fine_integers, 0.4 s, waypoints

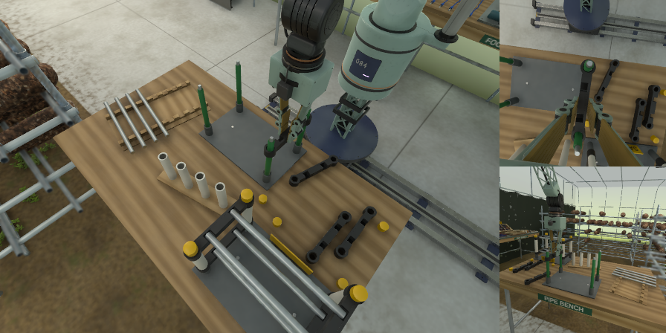R 817 64 201, -1 0 -100, 1 100 0, 23. Camera 1248 312 777, -39 -36 -85, -69 72 1
81714,6390,20056,-86,-31354,-69,2271

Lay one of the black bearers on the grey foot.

81634,6436,11499,-86,-31414,-69,27
